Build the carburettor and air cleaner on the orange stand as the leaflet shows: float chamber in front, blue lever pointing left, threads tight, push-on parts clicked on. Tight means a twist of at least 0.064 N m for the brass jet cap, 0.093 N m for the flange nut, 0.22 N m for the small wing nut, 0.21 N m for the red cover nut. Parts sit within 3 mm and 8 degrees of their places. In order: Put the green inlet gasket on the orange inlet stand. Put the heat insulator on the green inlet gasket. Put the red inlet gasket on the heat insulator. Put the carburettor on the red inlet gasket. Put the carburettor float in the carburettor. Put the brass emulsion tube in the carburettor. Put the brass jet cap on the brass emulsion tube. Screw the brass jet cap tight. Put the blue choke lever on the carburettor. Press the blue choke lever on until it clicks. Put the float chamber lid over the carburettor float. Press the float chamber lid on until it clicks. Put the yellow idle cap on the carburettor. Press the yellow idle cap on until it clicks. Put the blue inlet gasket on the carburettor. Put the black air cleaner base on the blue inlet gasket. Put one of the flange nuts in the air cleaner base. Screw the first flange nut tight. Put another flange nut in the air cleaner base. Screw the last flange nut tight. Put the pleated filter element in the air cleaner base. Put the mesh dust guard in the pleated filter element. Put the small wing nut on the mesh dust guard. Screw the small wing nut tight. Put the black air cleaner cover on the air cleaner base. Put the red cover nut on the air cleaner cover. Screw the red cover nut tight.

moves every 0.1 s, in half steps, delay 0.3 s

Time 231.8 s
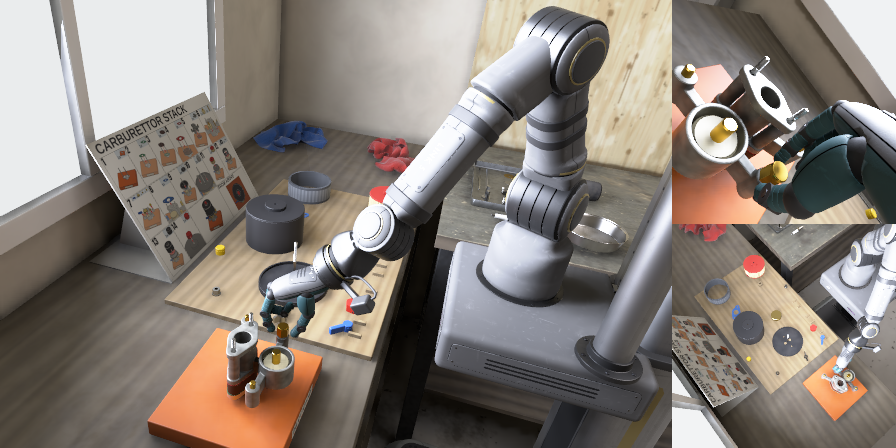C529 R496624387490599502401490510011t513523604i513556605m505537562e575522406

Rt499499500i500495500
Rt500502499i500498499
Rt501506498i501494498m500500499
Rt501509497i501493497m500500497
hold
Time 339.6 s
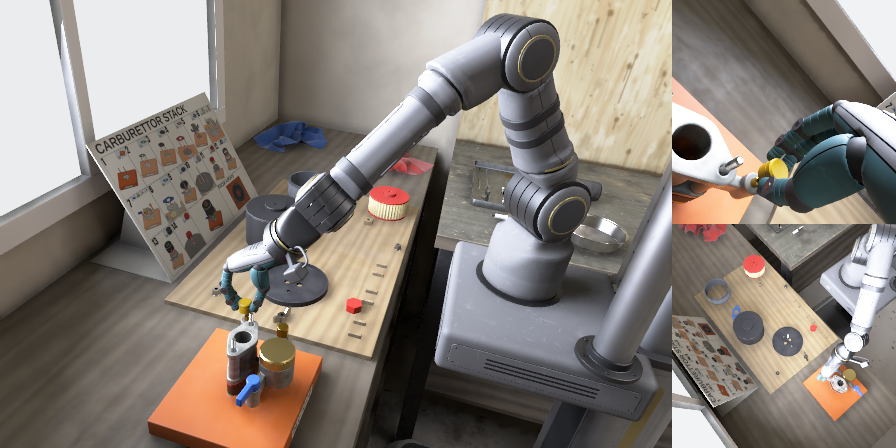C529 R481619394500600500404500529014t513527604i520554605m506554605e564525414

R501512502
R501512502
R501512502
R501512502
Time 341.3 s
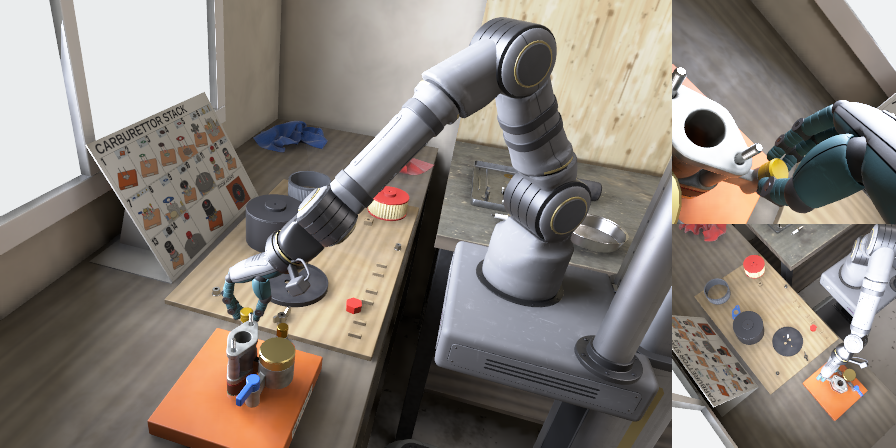C529 R482624394500600500404500529014t513527604i520554605m506554605e563526412

Rt500498500i500503500m500503500
Rt500494500i500505500m500505500
Ri500503500m500503500
hold
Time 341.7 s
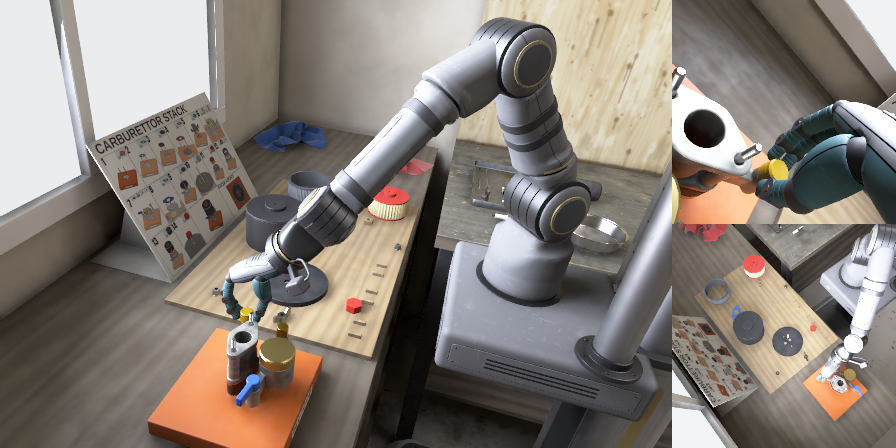C529 R482624394500600500404500529018t513526605i520556605m506556605e563526412

Rt500498500
R501498502
R501494502
R501486502
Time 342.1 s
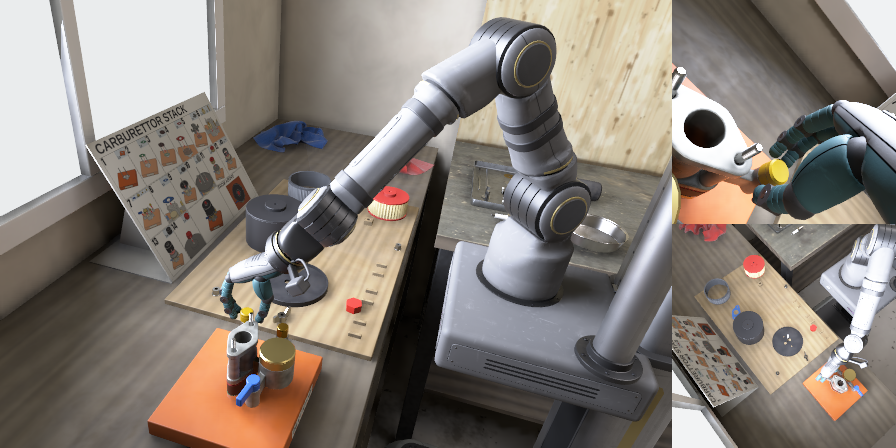C529 R481624394500600500404500529027t513520605i520559605m506560605e563526412

R501478502
R501470502
R501474502
hold
R499492503
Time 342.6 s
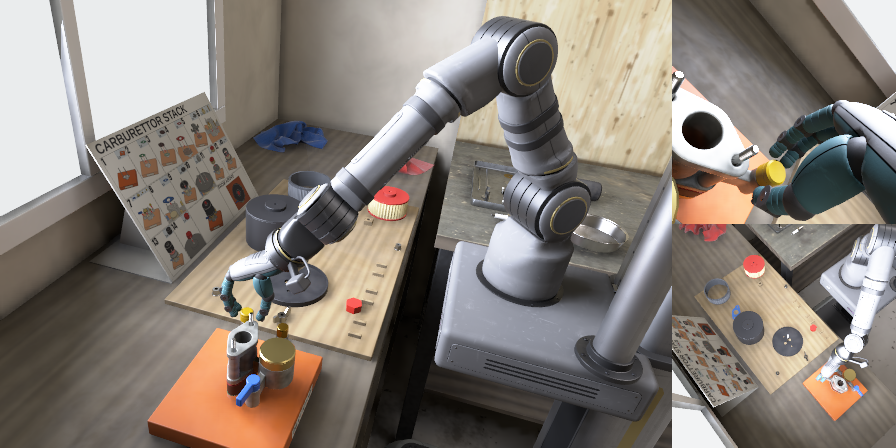C529 R482622394500600500404499528027t513520605i520559605m506560605e564525412

hold
hold
hold
Rt500504500i500498500m500497500
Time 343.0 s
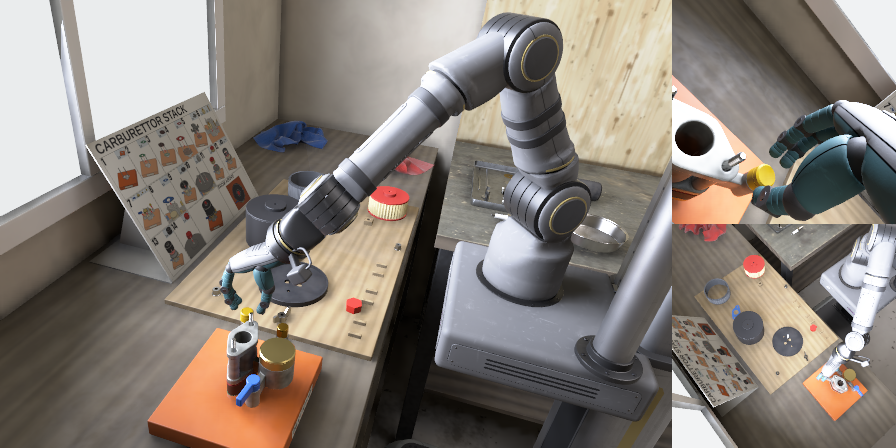C529 R482619394500600500404500528027t513520605i520559605m506560605e565524413

Rt500506500i500495500m500495500
Rm500495500
Rt500505500i500495500m500495500
Rt500505500i500495500m500495500
Rt500505500i500495500m500495500
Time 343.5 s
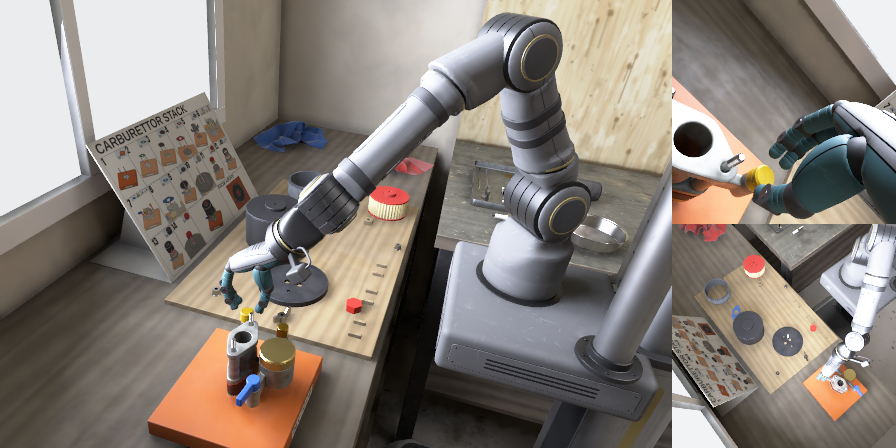C529 R482619394500600500404500529022t513522605i520557605m506557605e565524413

Rt500505500i500495500m500495500
Rt500502499i500499499m500499499
Rt500507498i500497499m500497499
Rt500502499i500499500m500499500
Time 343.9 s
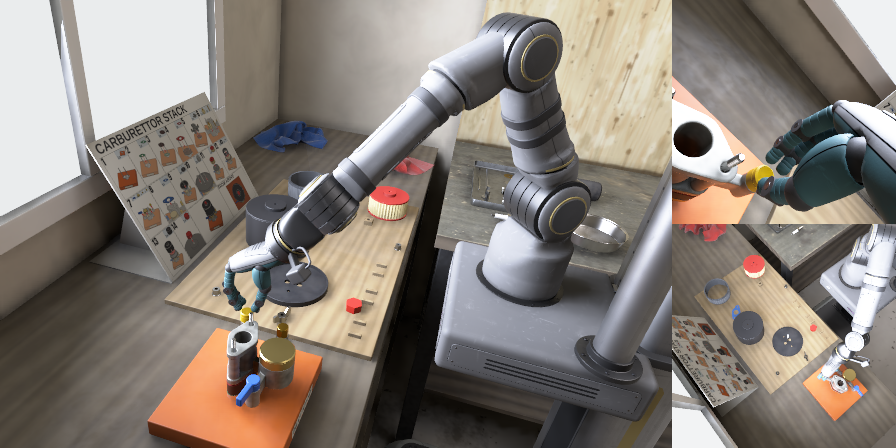C529 R482619394500600500404500529010t513528605i520551605m506551605e565524413

Rt500506498i500497499m500497499
Rt501509497i499495499m499495498
Rt501510496i499495498m499495497
R499502503m500496498
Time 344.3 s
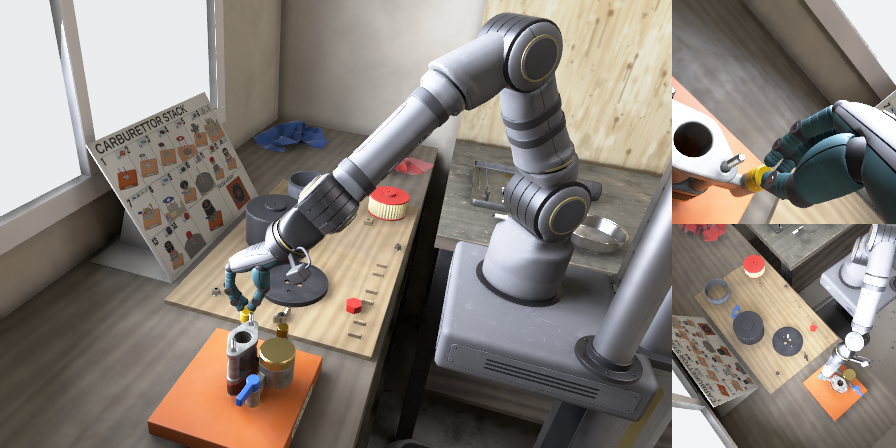C529 R482619394500600500404500529002t513534604i520548605m506548605e565524413

R497504503t499493502i501501501m501502502
Rt500496502i500501501m500502502
R497502503
Rt500497501
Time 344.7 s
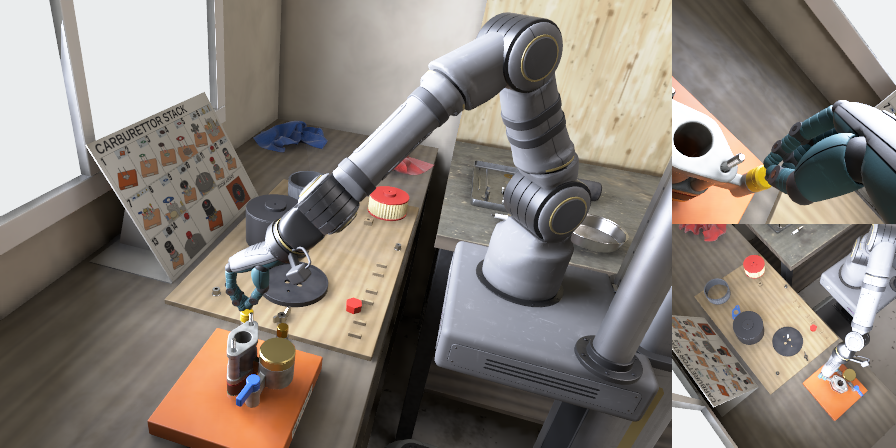C529 R482619394500600500404500529000t513539602i519546604m505544603e565524413

Rm500501500
hold
hold
R500502500
R500508500
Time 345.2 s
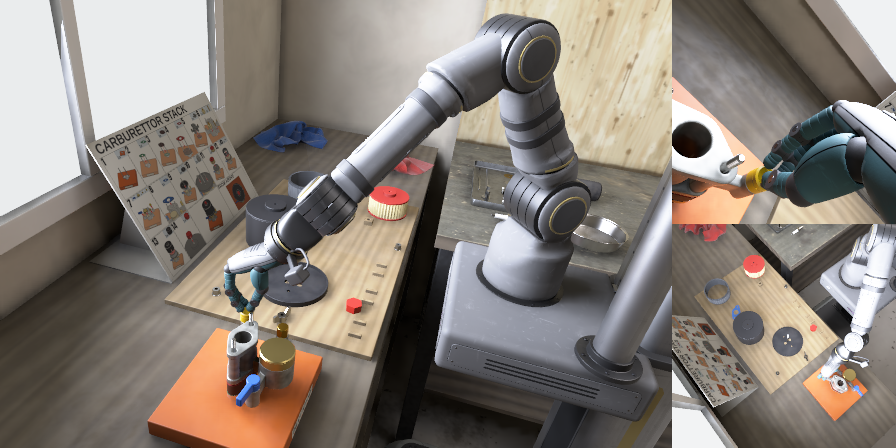C529 R481620394500600500404500529002t513533604i519547605m505547605e564525413

R501514502
R499518503
R501520502m500500501
R501522502499500498500
R501522502t500503500i500499500m500501501
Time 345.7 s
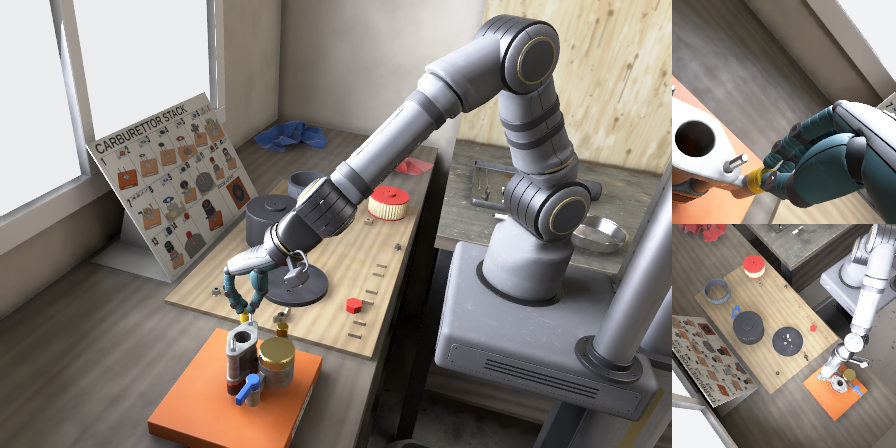C529 R481621394499600500404499528002t513532604i519547605m505547604e564525413

R499522503t501506498i500497499m500501500
hold
hold
R498520505
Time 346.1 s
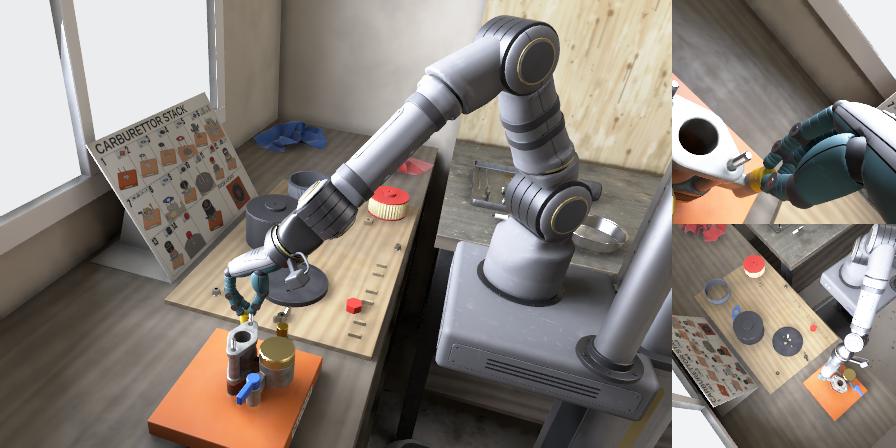C529 R481621394499600500404499528001t512532604i520547605m505543603e563525413

hold
hold
R498522505
R498526505
R498528505
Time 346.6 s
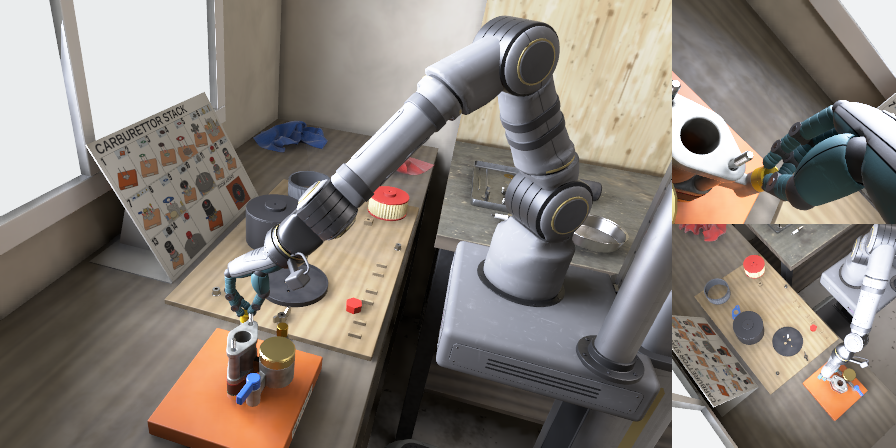C529 R481621394499600500404500528000t512532604i520547605m505544602e563526413

R498530505
hold
R498532505
hold
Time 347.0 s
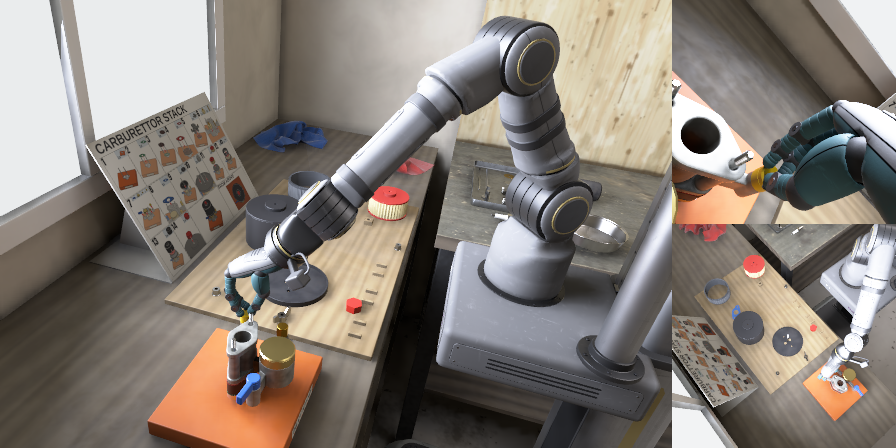C529 R481622394499600500404499528000t511533603i520547605m505544603e563526413

hold
R498530505
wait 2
R498524505
R498516505
R498500505
R498482505
R498470505t502500500i500502500m500505502
R500460504t501490501i501510500m501513502
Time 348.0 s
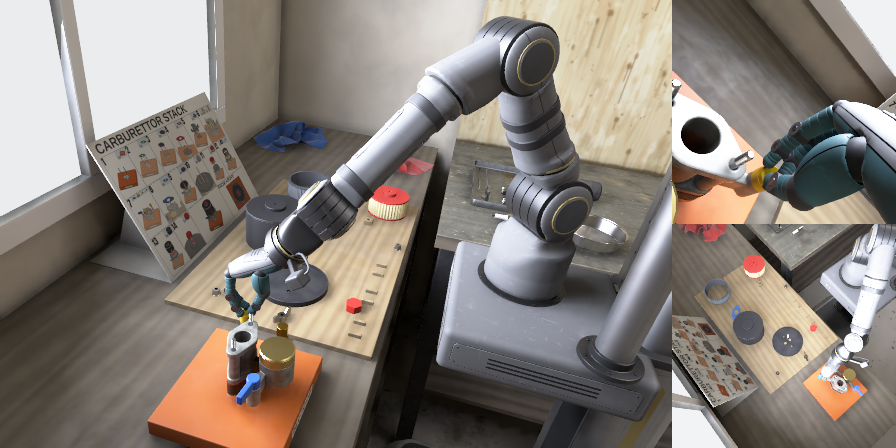C529 R481622394500600500404500528000t511533603i520547605m505544602e563526413

R501466502t500482502i500516501m500517502
R501476502t500483501i500514500
hold
Rm500503500
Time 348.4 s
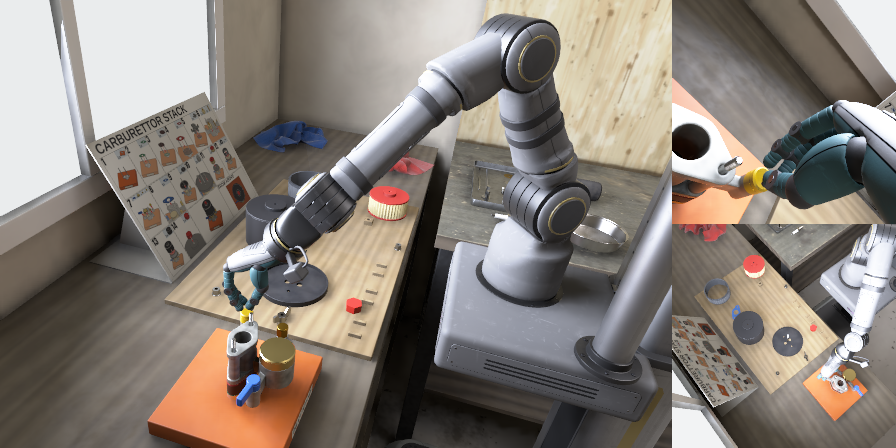C529 R481618394500600500404500529005t513532603i520549605m505550604e565524414

hold
hold
hold
hold
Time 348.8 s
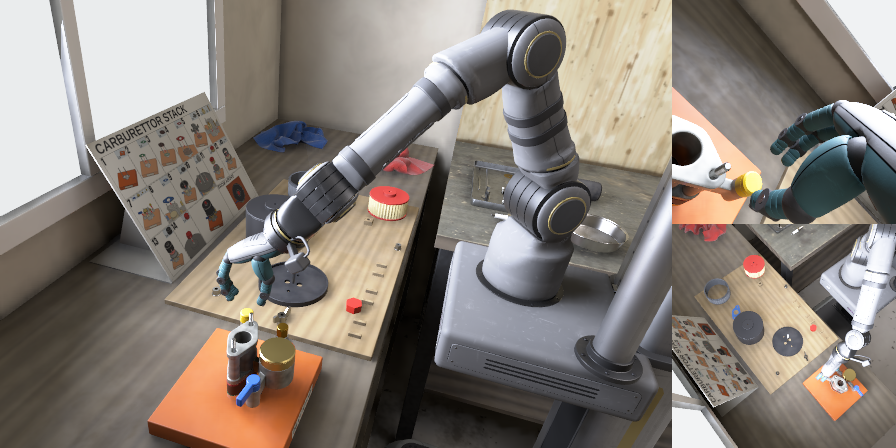C529 R481615394500600500404500528034t513516604i520563605m505563606e566523415

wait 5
Ri500502501m500499499
Rt499494501i498508502m500492496
Rt500485501i496517501m499481483
Rt500478500i494521499m500476467
Rt501480498i495517497m500482463
Rt500487498i496510498m501492478
hold
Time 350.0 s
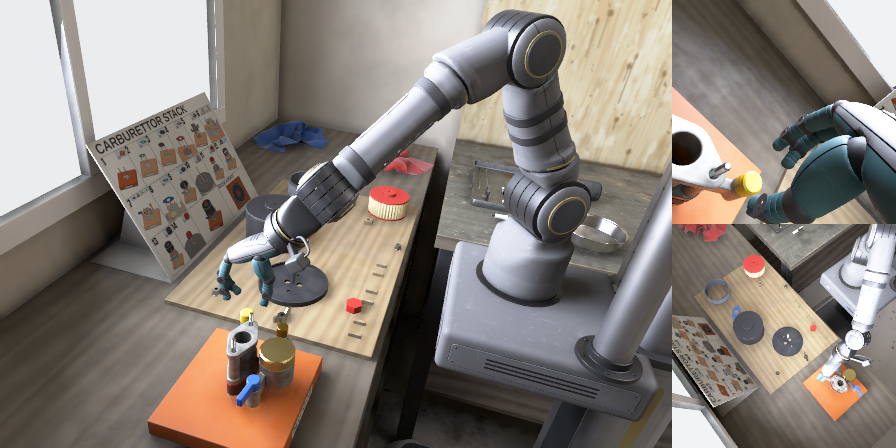C529 R481615394500600500404500528041t512510605i519572607m505554600e566523415

Rm500500496
hold
R500496511500502500500t500505501i500495501
R502488527500506500500t500509500i500490497
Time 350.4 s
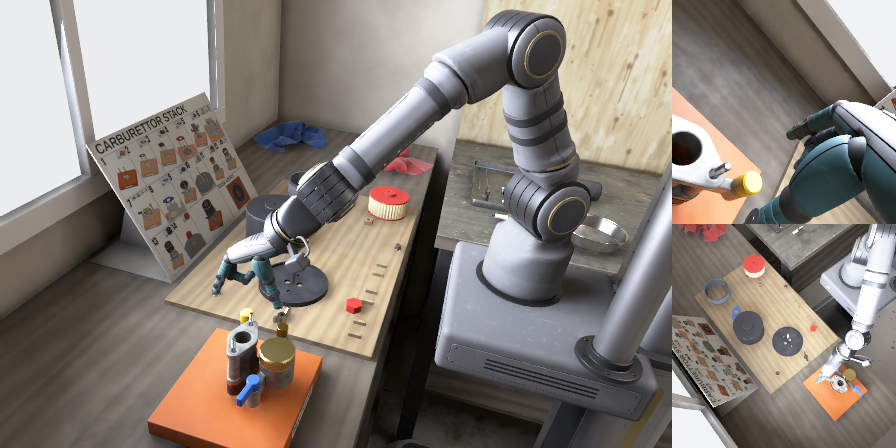C529 R481615394500600500404500528060t513490603i513589604m505536566e566523415

R506484554500510500500t500512495i500488491
R509484583500516500500t500513489i500491489
R511492610500520500500t500511490i499495492
R513498632500526500500t500504498i500498500m500500499
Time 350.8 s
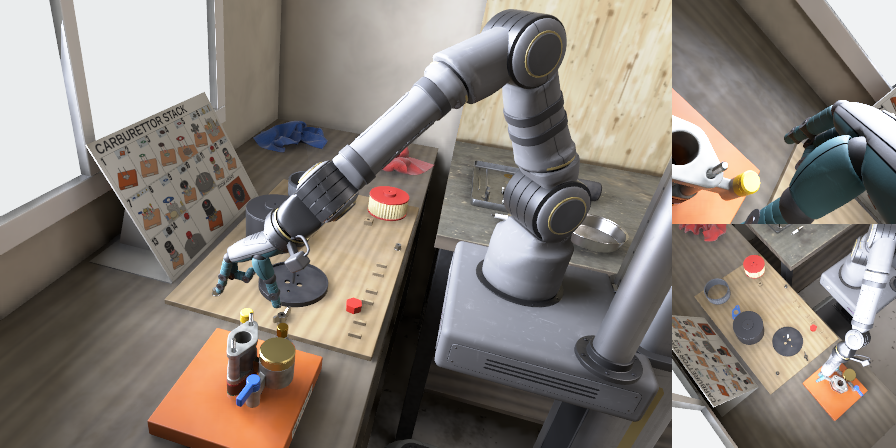C529 R481615395500600500404500529053t513494604i513582606m505537563e567523415

R514504645500528500500t500500498i500499498m501500500
R513508649500530500500t500501497
R514510651500530500500t500503498i500497499m500500499
R515510653500530500500t500500499i500500498m499500500
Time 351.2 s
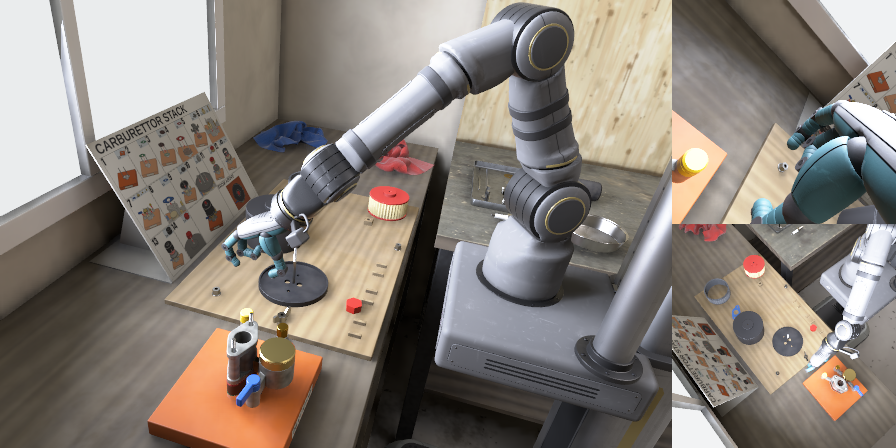C529 R483613410500600500408500538034t513508595i512571596m505537562e570521418

R517510652500528500500t500501499i500501500
R517510652500528500500t500503498i500498499m500500499
R514510651500528500500t500500498i500499498m501500500
R515510653500530500500t500501500i500498500
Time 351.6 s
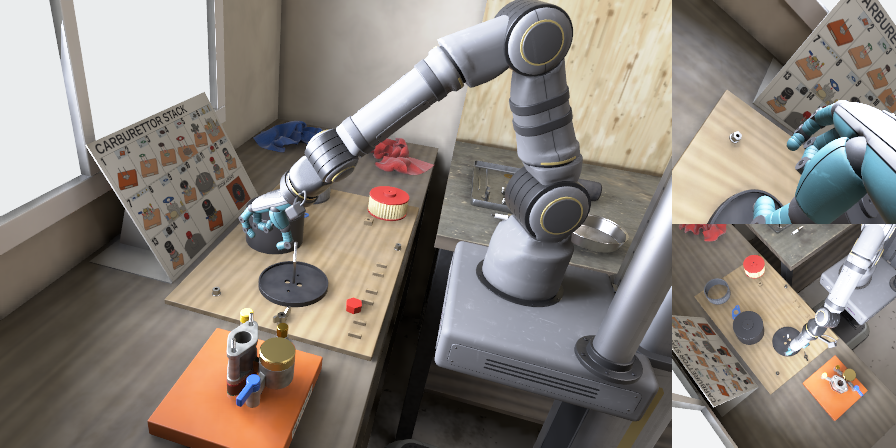C529 R485615433500600500415500552031t513509593i513570594m505537562e571521423

R515510653500530500500t500504500i501496499m500500498
R515512653502530499500t500499499i500501499m500500501
R515510653502530499500
R515510653502530499500
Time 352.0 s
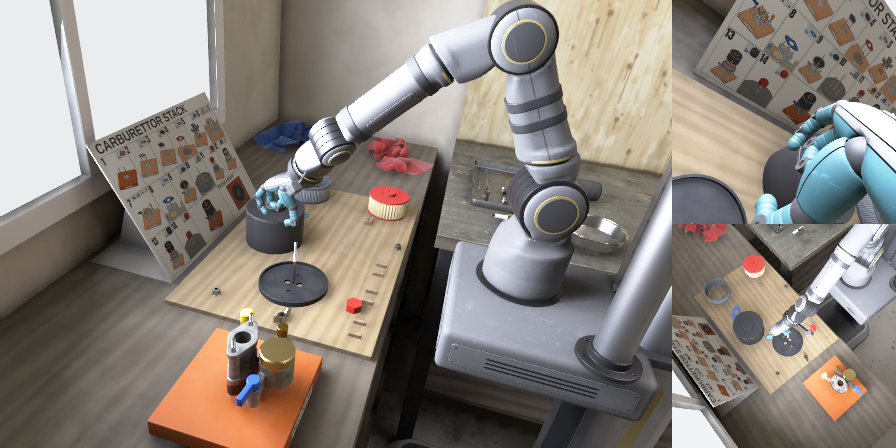C529 R487616456500600500424500565030t513510592i513569593m506537562e569521427

R515510653500528500500
R517512652501528502500
R516516651501528502500
R516520651501530502500
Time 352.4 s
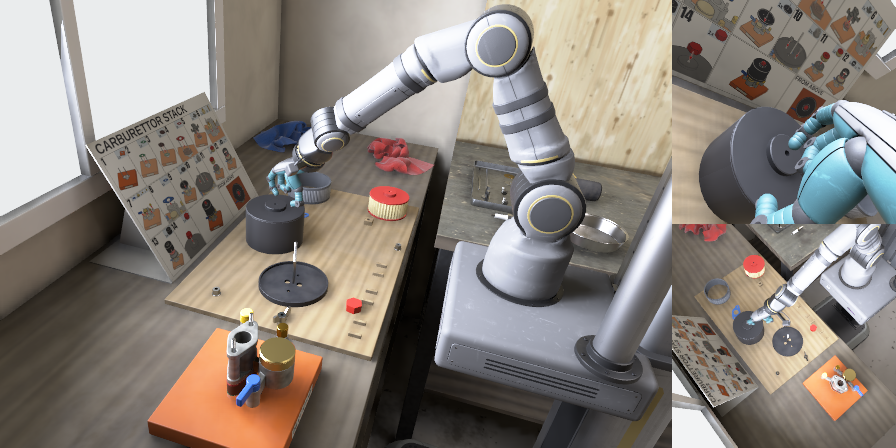C529 R489618479500600500435500576031t513510591i513569592m506536562e565524434

R515538636500528500500
R512564613500526500500
R507588579502518499500e455566545
R505602545
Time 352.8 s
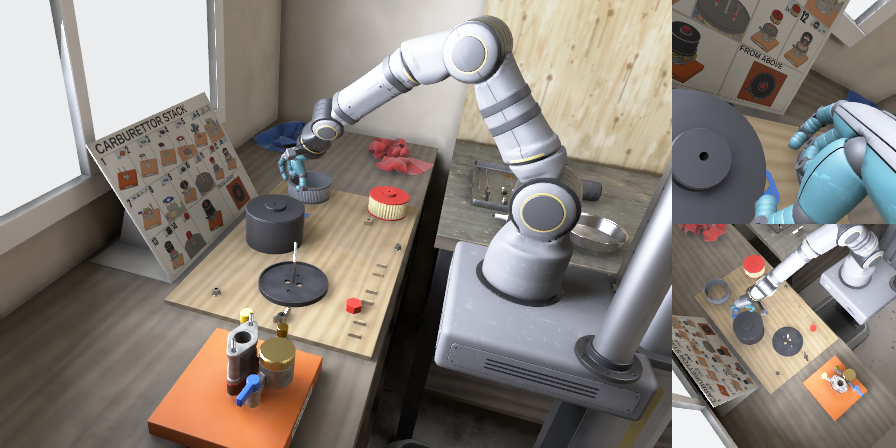C529 R492620503500600500448500585031t513509591i513570592m506537563e561530444

R501598519
R502584506501502502500
R500560500
hold
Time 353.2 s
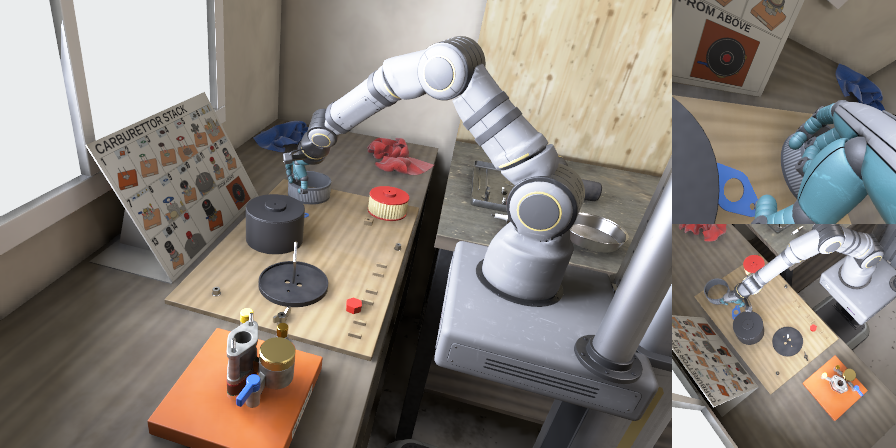C529 R493632518500600500458500591031t513509591i513570592m506537563e554540452

hold
hold
hold
R500500500
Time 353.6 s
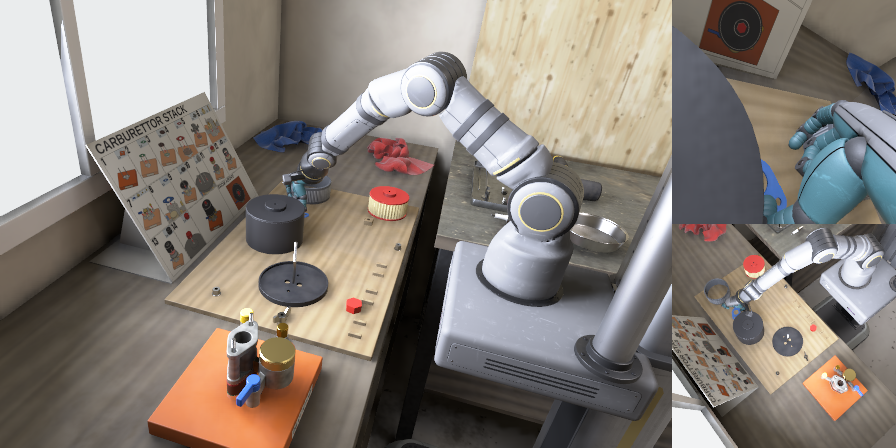C529 R493643518500600500459500591031t513509591i513570592m506537563e549546453

hold
hold
hold
R499500498
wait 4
R501502502
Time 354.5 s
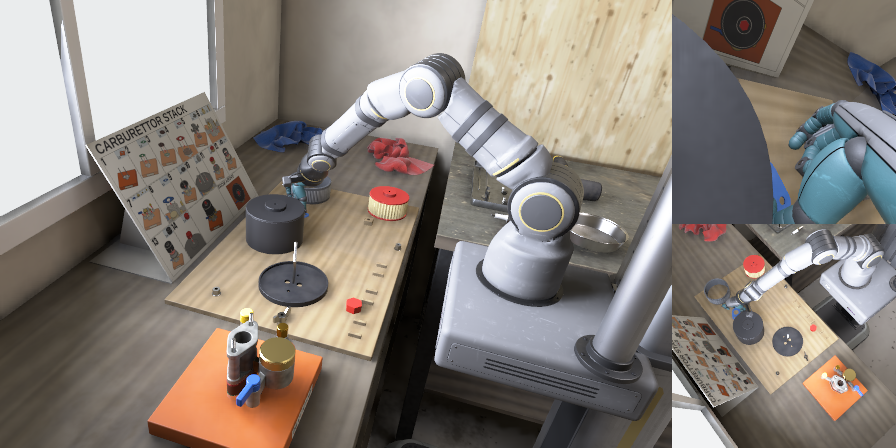C529 R493644518499600500459500591031t513509591i513570592m506537563e549546453

R501506502
R501510502
R500514500
R500516500
R500516500499502498500
R500514500
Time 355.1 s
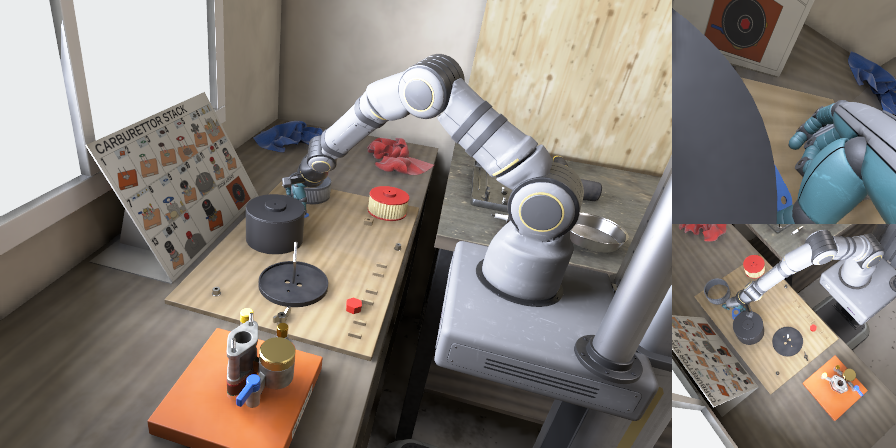C529 R493644518499600500459500591031t513509591i513570592m506537563e549547453

R500514500
R500516500
R500516500
R500516500
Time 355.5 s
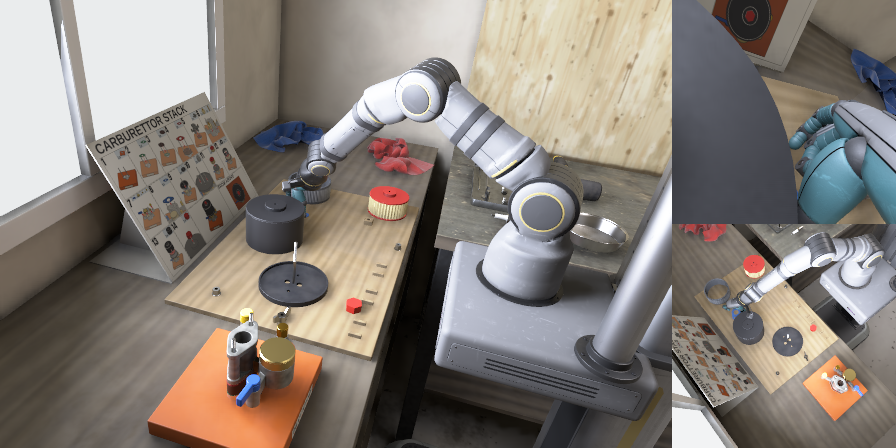C529 R493647518500600500459500591031t513509591i513570592m506537563e548549453

R503514501
R503514501
R501510502
R500500500
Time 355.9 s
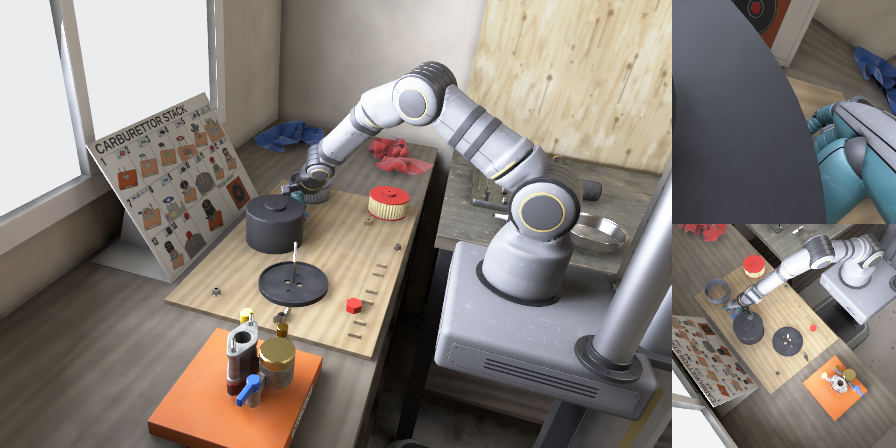C529 R493649518500600500459500591031t513509591i513570592m506537563e547550453

Rt499500500
hold
hold
hold
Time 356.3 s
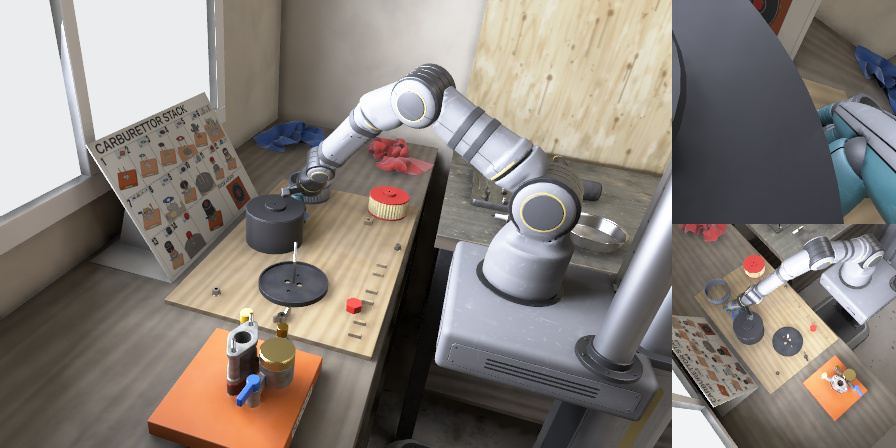C529 R493650518500600500459500591031t513509591i513570591m506537563e546551453

hold
Rt501501500i500499500
Rt501505500i500495500
hold
Rt501505500i501495500
Rt500504500i500495500
Ri500495500
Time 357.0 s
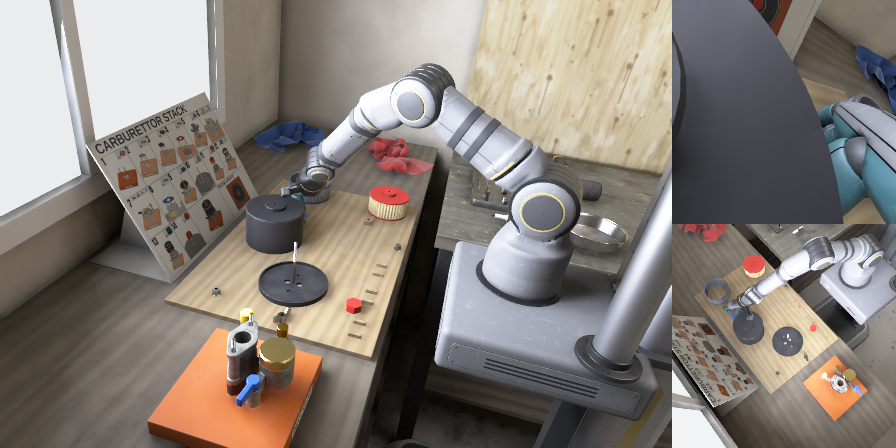C529 R493650518500600500459500591028t513512591i513567591m506537563e546551453

Rt500499500i500499500
Rt500500499i500497499m500500499
R500502500t500502499i501496499m500500497
hold
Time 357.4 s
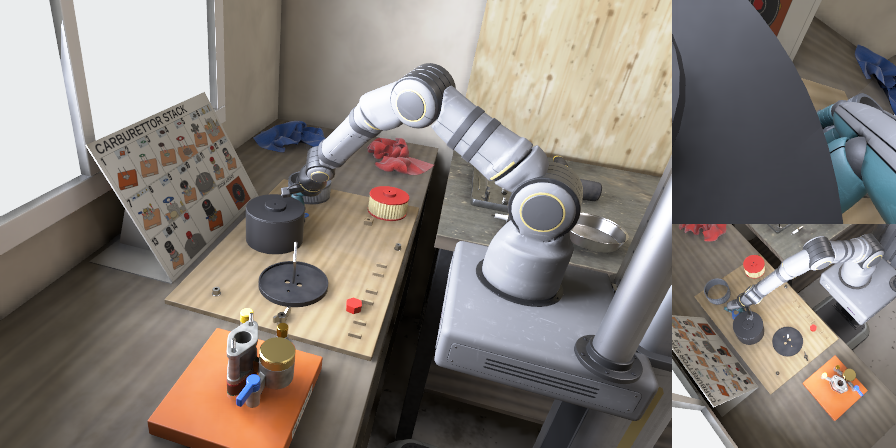C529 R493650518500600500459500591023t513515591i513564592m506537563e546551453

Rt500504499i500496499m500500497
Rm500500497
hold
Rm500500497
R501502502
hold
Rm500501498
hold
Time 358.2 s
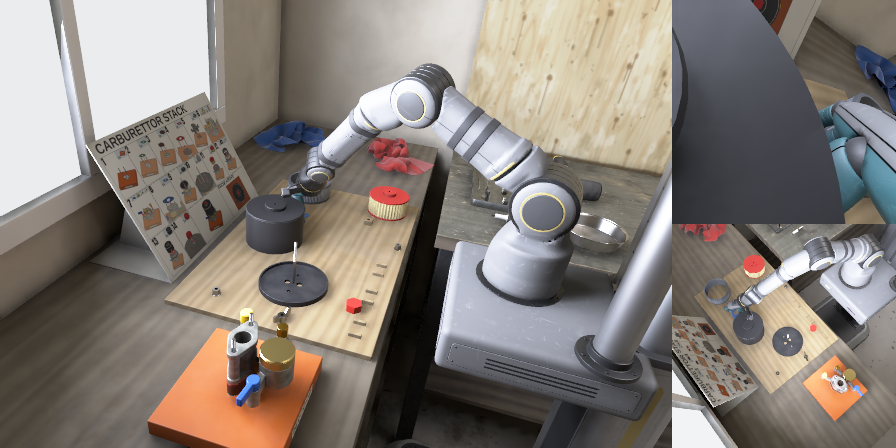C529 R493650518500600500459500591023t513514591i513563591m506537557e546551453

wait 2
R500482500
R500460500
R500426500
R501402497
R500386483500496500500
R498382462500490500500
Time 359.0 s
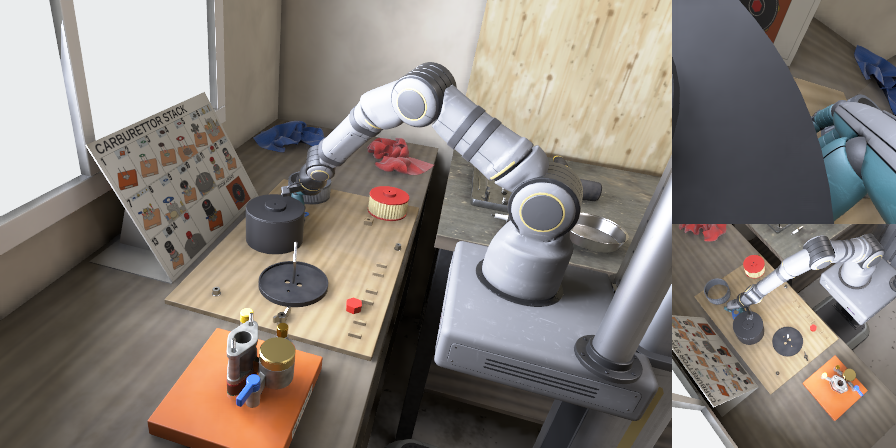C529 R493649518500600500459500591024t513514591i513563591m506538554e547550453

R496398429500484500500
R491422394500478500500
R489446369500476500500
R490462358500476500500
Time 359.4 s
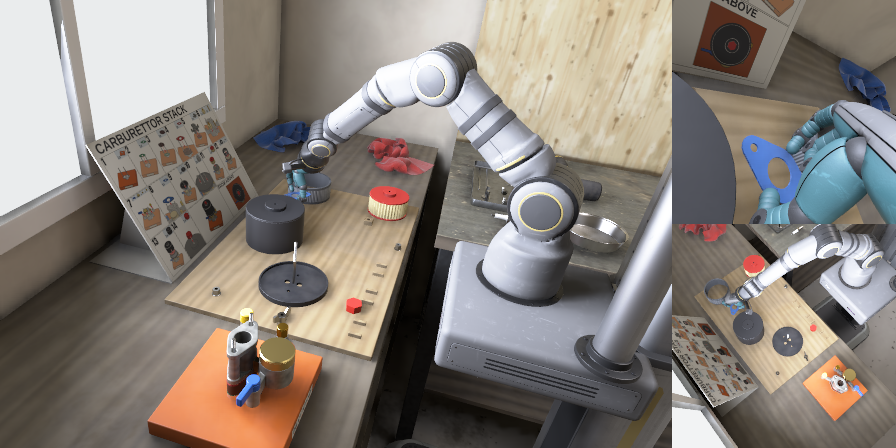C529 R493633516500600500458500591024t513514591i513563591m506538554e554540451

R488470354499476498500
R489476352499476498500
R489478352499474498500
R489478352500474500500
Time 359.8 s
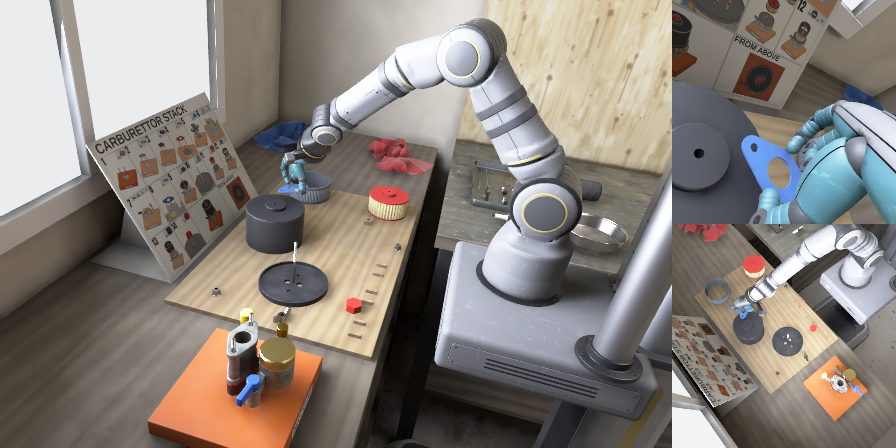C529 R492622499500600500448499585024t513514591i513563591m506538554e560529441

R487476352498474501500e540474459
R487476352498476501500e538478466
R489476352497476499500
R490478354499476498500
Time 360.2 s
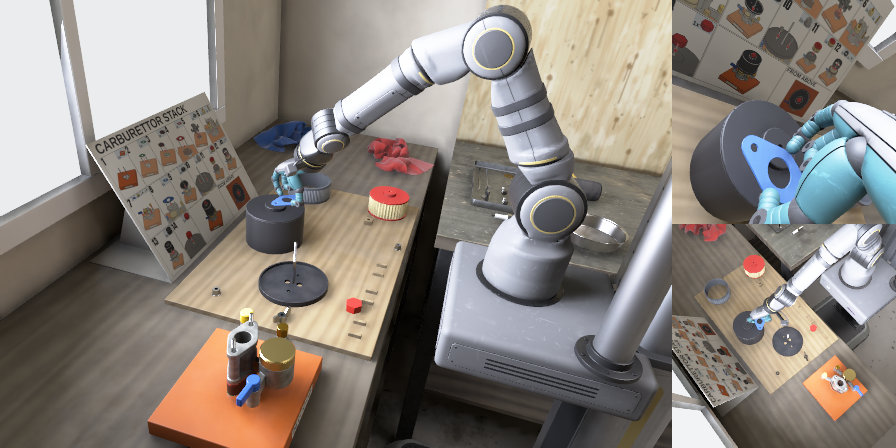C529 R490618476500600501437499577024t513514591i513563591m506538554e565524431

R489478352499474498500
R488478354500474500500
R487476352500474500500
R487476352500474500500
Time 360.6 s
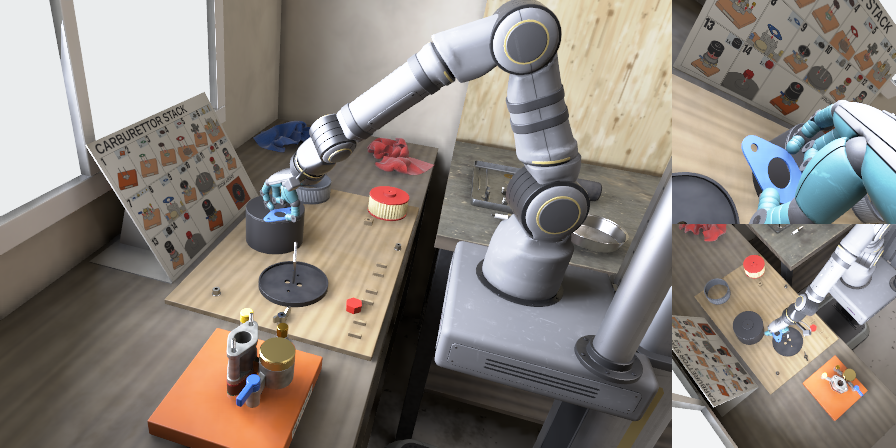C529 R488615453500600500427500568024t513514591i513563591m506538554e571521425

R489476352500476500500
R489476352500476500500
R489476352498476501500
R487478352497474499500
